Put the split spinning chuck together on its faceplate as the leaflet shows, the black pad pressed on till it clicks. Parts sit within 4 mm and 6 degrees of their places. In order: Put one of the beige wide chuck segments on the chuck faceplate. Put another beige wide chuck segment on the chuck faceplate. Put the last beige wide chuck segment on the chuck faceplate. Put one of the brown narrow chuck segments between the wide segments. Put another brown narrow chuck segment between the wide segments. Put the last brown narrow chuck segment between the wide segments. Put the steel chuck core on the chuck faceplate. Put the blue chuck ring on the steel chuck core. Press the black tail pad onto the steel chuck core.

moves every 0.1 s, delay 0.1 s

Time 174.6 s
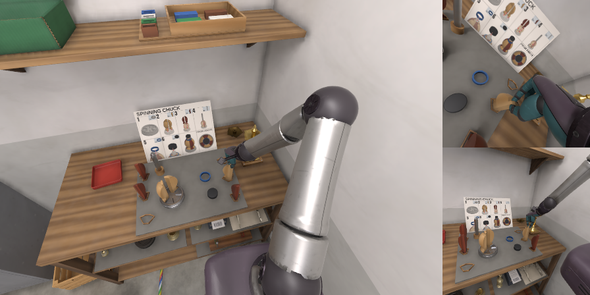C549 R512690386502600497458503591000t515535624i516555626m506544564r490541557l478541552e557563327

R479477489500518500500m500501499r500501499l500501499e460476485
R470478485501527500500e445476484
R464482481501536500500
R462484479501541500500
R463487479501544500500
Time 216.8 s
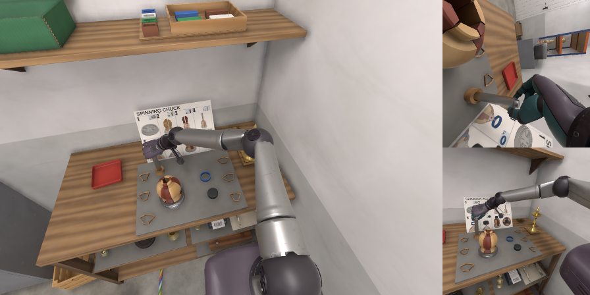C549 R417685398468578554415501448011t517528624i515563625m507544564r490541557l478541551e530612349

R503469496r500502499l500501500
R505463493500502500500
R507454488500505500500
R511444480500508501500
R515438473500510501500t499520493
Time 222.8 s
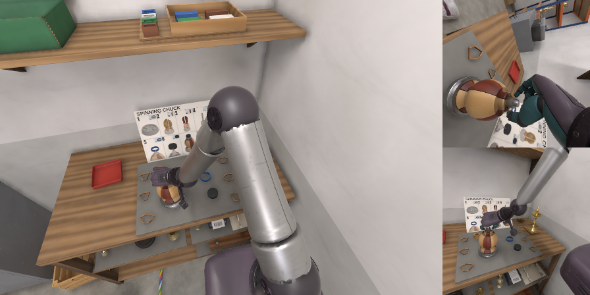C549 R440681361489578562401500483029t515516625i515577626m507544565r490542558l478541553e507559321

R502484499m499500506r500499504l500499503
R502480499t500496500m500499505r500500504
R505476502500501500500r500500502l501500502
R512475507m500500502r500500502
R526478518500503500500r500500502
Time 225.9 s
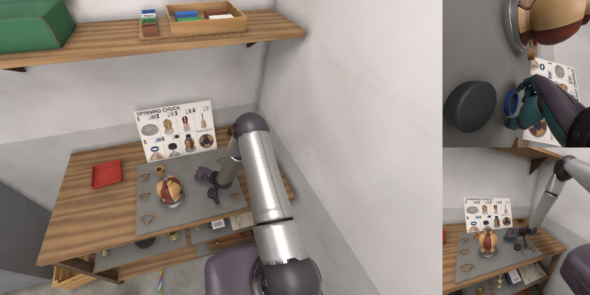C549 R479722389507578562401500511046t515505625i515589626m506544574r490540566l478539560e522594345

Rt500503500i500497500
Rt500503500i500497500
Rt500503500
Ri500497500
Rt500502500i500496500
Rt500503500
Ri500501500
Ri500497500
Rt501508499i501490499m500500498r500501498l501500498
Rt501515498i501483498m500500497r500500497
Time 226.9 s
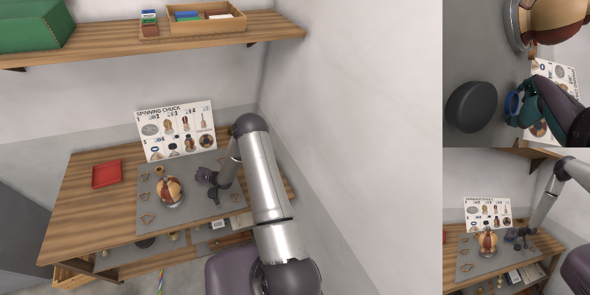C549 R479723389507578562401500511037t515512625i515582626m506544574r490540566l478539560e522595346

Rt501516498i502483498m500500497r500500497l501500497
Rt501518497i502481497m500500497r500500497
R501498499m500500497r500500497l501500498
R501493499t501518498m500500497r500500497l500500498
R501486499m500500497r500500497l500500498
R500479499
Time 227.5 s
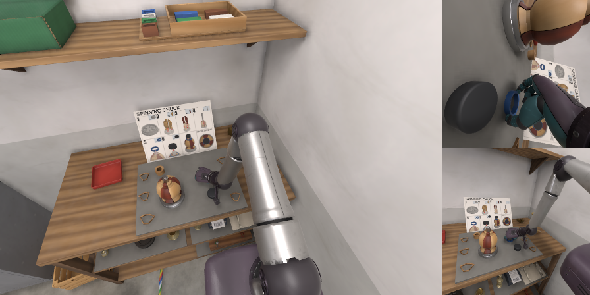C549 R479722389507578562401500511035t515513624i515580625m506544568r490540561l479540555e522594346

R499473499m500500497r500501497l500501498
R495465495500499500500
R490454491500498500500m500500497l500501498e502460484
R482442485500496500500e501449477
R476431480500494500500m500501498r499501499l500501499e502442469
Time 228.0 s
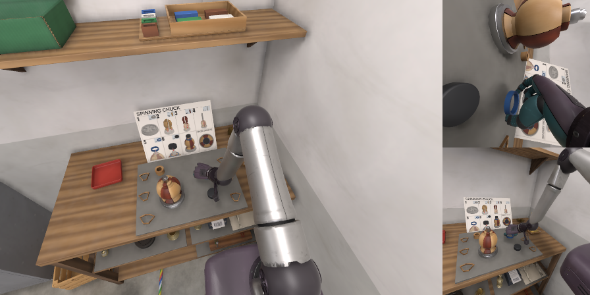C549 R478712388506578563401500510035t515512624i515580625m506544564r490541557l478541552e522585342

R471425476500492500500e503438463
R468422474500490500500e506439458
R465423472500489500500r500502499e508444456
R462427469500489500500e507450456
R455439463500490500500e497460459
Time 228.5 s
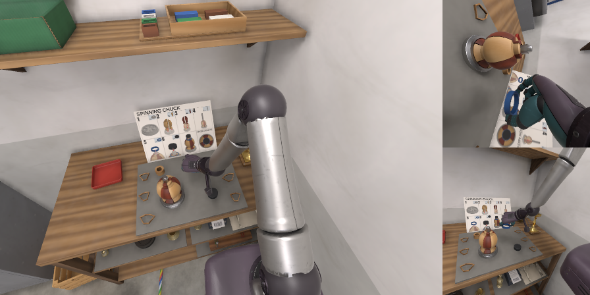C549 R467685380500578563400500500035t515512624i515580625m506545562r490542556l478542551e523562329

R447453458500490500500
R443477455500491500500
R444498457500492500500
R458519467
R472530478500497500500
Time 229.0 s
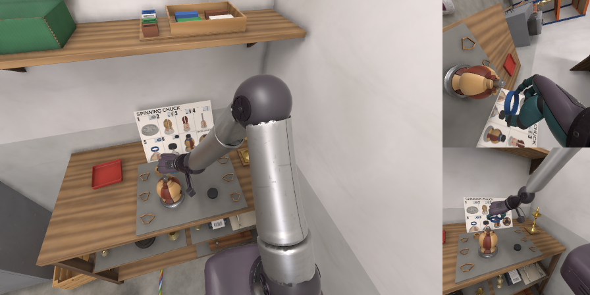C549 R447669366492578563401500487035t515512624i515580625m506545562r490543555l478542551e517551316

R487533488
R495528494
R500518497
R501509498
hold
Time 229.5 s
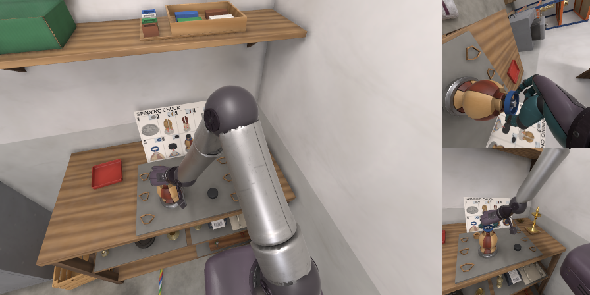C549 R439680360491578562401501484035t515512624i515580625m506545562r490543555l478542551e506557318

R501500499
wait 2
R502500499
R502502499499499499500
R502503500498499498500
R502504500497499498500
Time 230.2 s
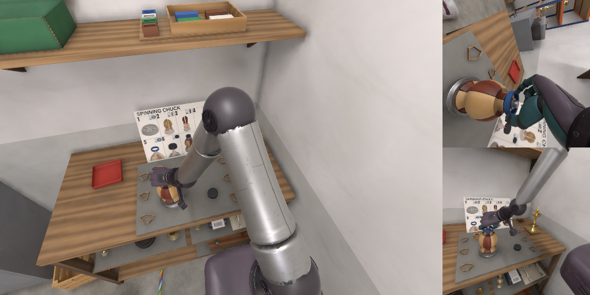C549 R440681360491578562401501484035t515512624i515580625m506545562r490543555l478542551e505558319

R502505500497500498500
R502506499497500498500
R501506499
R501506499
R501505499
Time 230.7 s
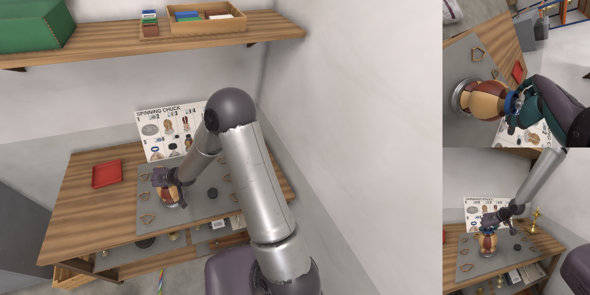C549 R440683360492580559401503484035t515512624i515580625m506545562r490543555l478542551e506560321

R501505499
R501505499
R502506499
R502505499
hold
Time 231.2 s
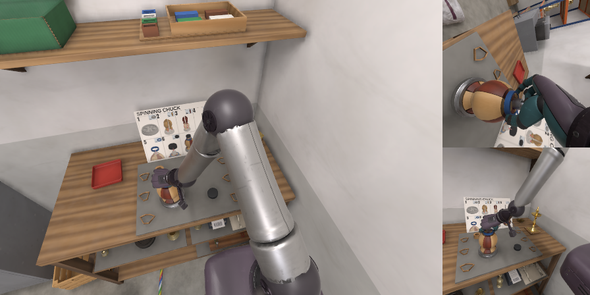C549 R440686360493581559401503483035t515512624i515580625m506545562r490543555l478542551e505561322

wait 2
Rt501509499i501491499
R501499499t501500500i501500500
Rt500498500i500502500
Rt500496500i500504500
R501497499t500490500i500510500m500499503r500499502l500499501
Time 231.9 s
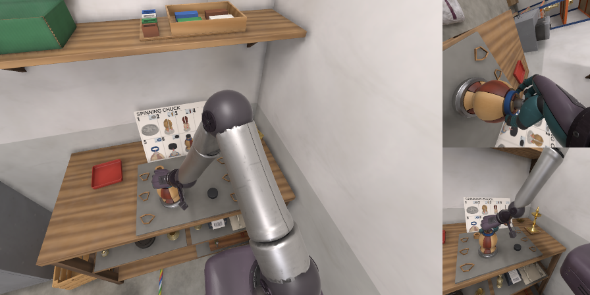C549 R440687360492581559401503483038t515511624i515582625m506545562r490543555l478542551e505562322

R501495500m500499507r500496503l500500503
R501491500m500498507r500499505l500499503
R501488499t500499500m500500506r500499504l501497504
R501484499m500500505r500500506l501498504
R501480499l501499503
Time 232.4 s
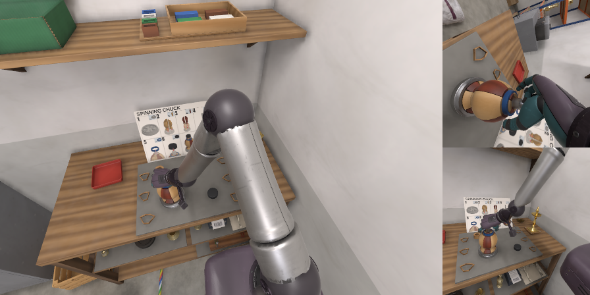C549 R440685360493580559401503484051t515501624i515592625m506543570r490541560l478540555e506561321

R502476499r500500504
R506473499l500500502
R521473500500501500500m500500501
R538476502501503501500
R558487504501506501500
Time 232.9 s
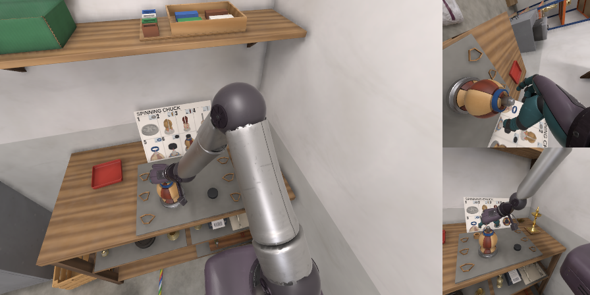C549 R441676360493580559401503484051t515502625i515592625m506543574r490540566l478539559e511555317

R571501505501508501500
R575521505501510501500e528504513
R572538505502511501500e518519526
R565553504502511501500e507535539
R558562503502511501500e501547546
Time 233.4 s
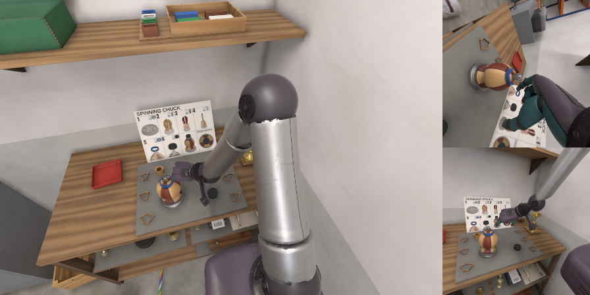C549 R465678363497580561400502494051t515502625i515592625m506543574r490540566l478539559e522552319

R552565502502510501500e500555548
R546564501502509501500e502559545
R538557501502508500500e503557538
R530549501e503551530
R520539500501504500500e504541523
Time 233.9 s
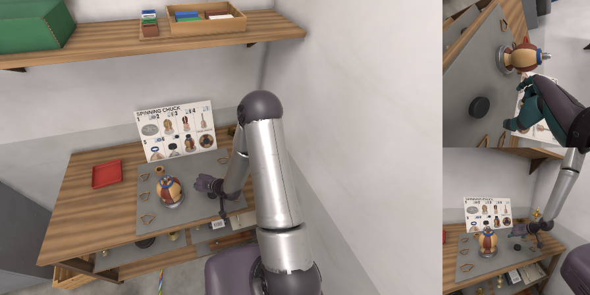C549 R485702364504578562400500507051t515502625i515592625m506543574r490540566l478539559e523572336

R513530500e501532516
R507519499
hold
hold
hold
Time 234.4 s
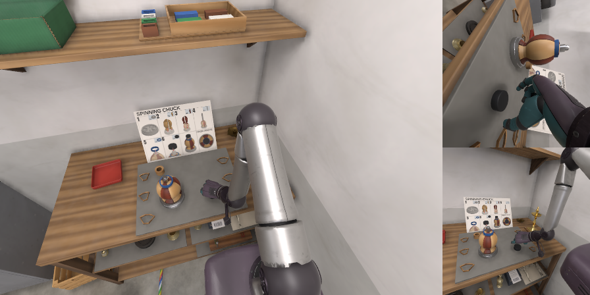C549 R490713364507578563401500510051t515502625i515592625m506543574r490540566l478539559e524584342

hold
R500509499t500504500i500494500
R500517499
R500524498t500504500i500494500
R500523499t500504500i500494500
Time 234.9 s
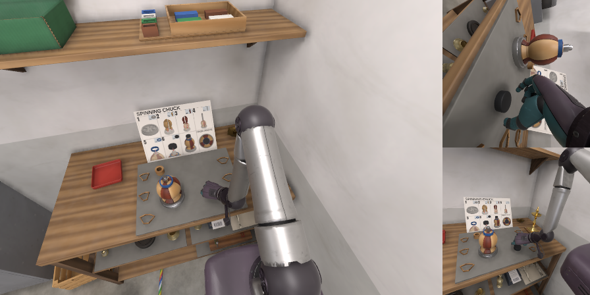C549 R490716364507578563401500510045t515505625i515586625m506543574r490540566l478539559e523586343

R501517498t500504500i500494500
R501509499t500504500i500495500
Rt500504500i500495500
Rt500504500i500495500
Rt500504500i500495500
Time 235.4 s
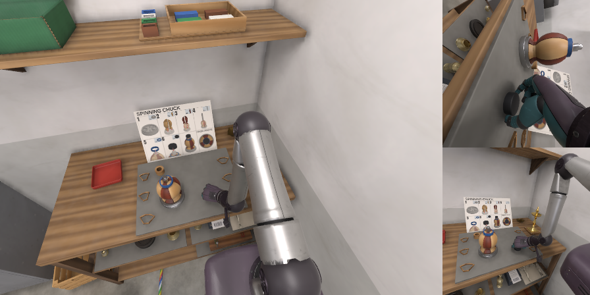C549 R490722364507578563401500510035t515511625i515578625m506543574r490540566l478539559e522593345

Rt500499500i500499500
Rt501509499i501491499m500500499r500500499l501500499
Rt501520497i502481496m500500497r500500497l501501497
Rt502527495i503475494
Rm500500497r500500497l501500497
Rt502527495i503473493m500500497r500500497l500500498
Rm500500497l500500498
Rm500500497r500500497l500500498
